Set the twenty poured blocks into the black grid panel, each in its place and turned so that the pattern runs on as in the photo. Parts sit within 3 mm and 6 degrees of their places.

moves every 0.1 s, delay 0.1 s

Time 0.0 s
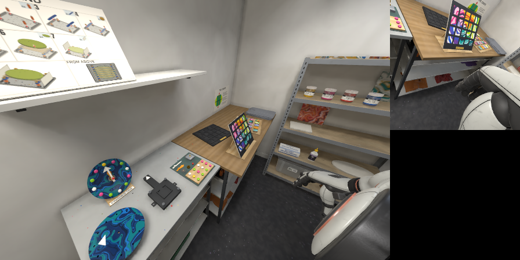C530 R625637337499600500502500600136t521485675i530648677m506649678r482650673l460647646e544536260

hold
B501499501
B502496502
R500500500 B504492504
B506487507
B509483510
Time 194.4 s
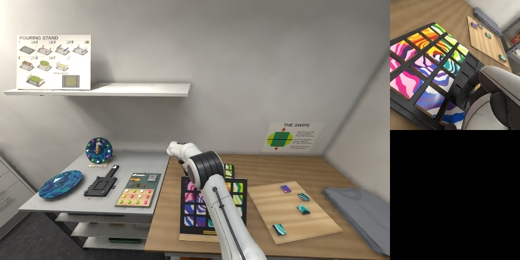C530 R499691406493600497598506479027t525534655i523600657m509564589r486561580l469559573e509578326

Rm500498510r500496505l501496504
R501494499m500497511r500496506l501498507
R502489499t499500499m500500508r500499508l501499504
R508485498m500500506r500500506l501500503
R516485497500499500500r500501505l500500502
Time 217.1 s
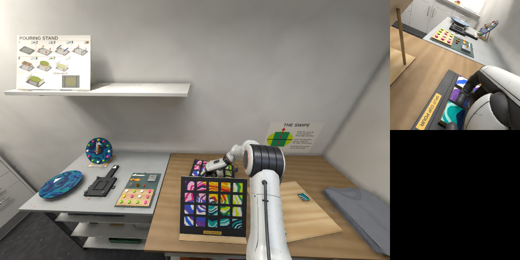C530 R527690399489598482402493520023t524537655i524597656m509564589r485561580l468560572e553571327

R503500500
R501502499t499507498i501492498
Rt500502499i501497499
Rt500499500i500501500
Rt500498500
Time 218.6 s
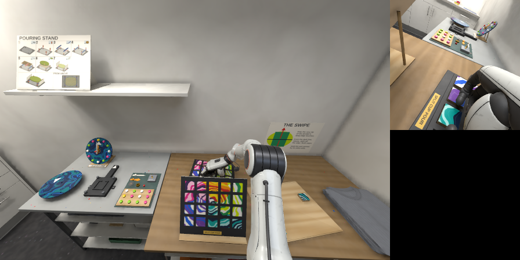C530 R529687400489598482402493520027t523533655i524600657m509562605r485557592l469556583e553569326

R537491490502504499500
R545496486502506499500
R550499480502508498500
R548499473502512498500
R545499467502516498500
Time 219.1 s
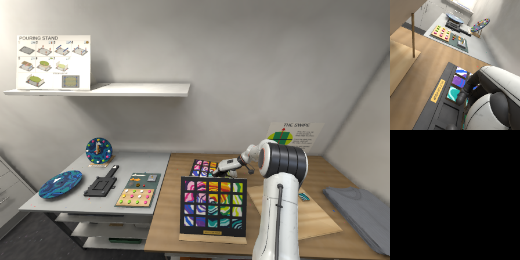C530 R549684394490599487405494529027t523533655i524600657m509562605r486557594l470555585e561563318

R541499462501519497500
R537499458501521497500
R534499456501522497500
R534499455501522496500
R534499456501522496500
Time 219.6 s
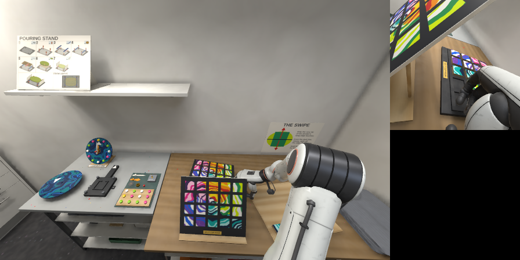C530 R573684372490599495424495565027t523533655i524600657m509562605r486557594l470555585e567548294

R536499457501522496500
R538499458500521496500
R538500459499520496500
R537504460499519496500
R536508460499520496500
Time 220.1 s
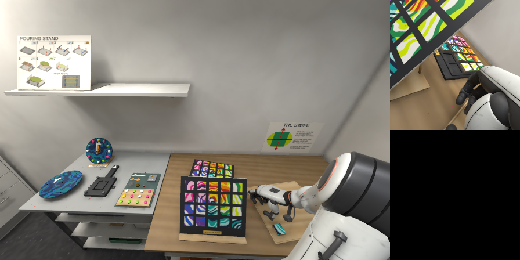C530 R593684350494600501456497590027t523533655i524600657m509562605r486557594l470555585e565542278

R532510464499519496500
R525510470499515496500
R517510478498511497500
R511508487498507498500
R505504495
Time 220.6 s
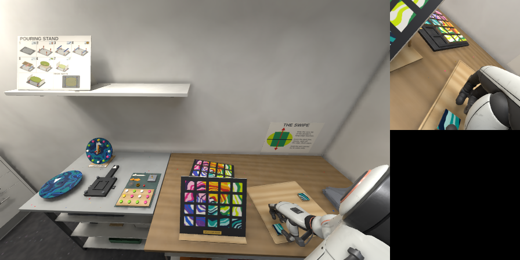C530 R606689334499600501483498599027t523533655i524600657m509562605r486557594l470555585e566541273

hold
hold
hold
R499504501
R499509501
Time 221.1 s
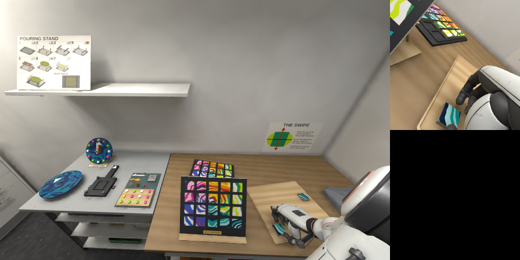C530 R608690333500600500485500599027t523533655i524600657m509562605r486557594l470555585e567542273

R499509501
R499506500
R499503500
R500501500t500505500i500497500
R500500500t501507500i501495500
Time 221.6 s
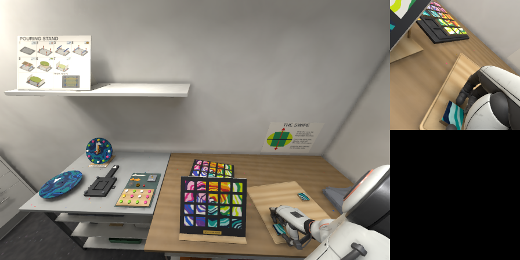C530 R608694333500600500485500599027t523533655i524600657m509562605r486557594l470555585e570543274

Ri501495500
Rt500500499i500498499
Rt500502498i500496498m500500498r500500498l500500498
Rt500503498m500500496r500500496l500500496
Rt501504499m500500495r500500496
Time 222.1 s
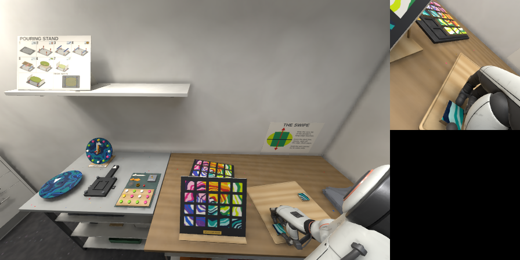C530 R608694333500600500485500599022t523536654i524597656m509562604r486557592l470556583e570543274

R500495499t501505499i501496499m500500495r500500496l501501497
R499490500500499500500t501506499i501495499m500500496r500501496l501501497
R495486505500497500500i501494498m500500496r500501496l501501497
R491484512500494501500t500507498i501493498m500500496r500501497l500501497
R484484521500489501500m500501496r500501497l500501497
